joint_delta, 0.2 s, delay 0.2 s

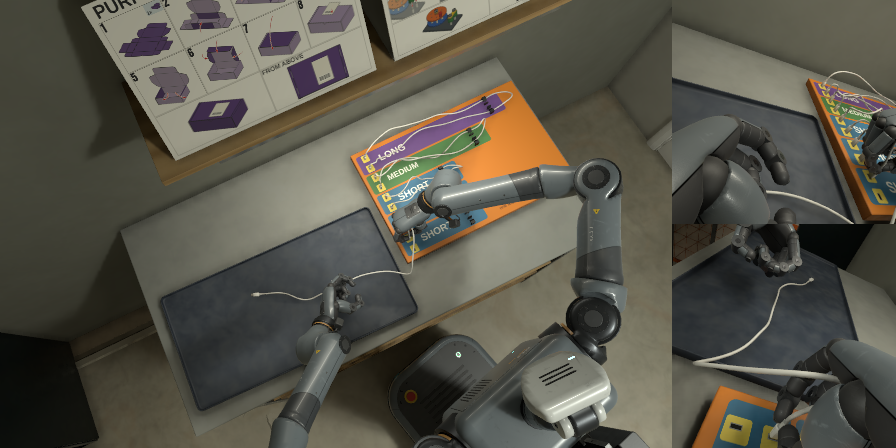R joints 79 70 -97 107 122 -32 -30, 516 -132 40, -20 9 -98, 44 90 0, 0, tips 14 36 108, 24 51 110, 6 45 63, -14 43 56. L joints 80 78 -108 124 123 2 36, 484 80 81, -23 -82 -53, -97 15 20, 10, tips 17 -28 107, 26 -65 108, 6 -44 75, -13 -40 67. Torso joints 649. Base. Camera 286 218 1508, 25 -14 -96, -63 -77 -5

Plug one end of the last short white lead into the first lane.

R488494499492500503493500t506520488i498480484m500500500r500500501 L499498502497500498501499t500500500i500500500m500500500r500500500 B500500500
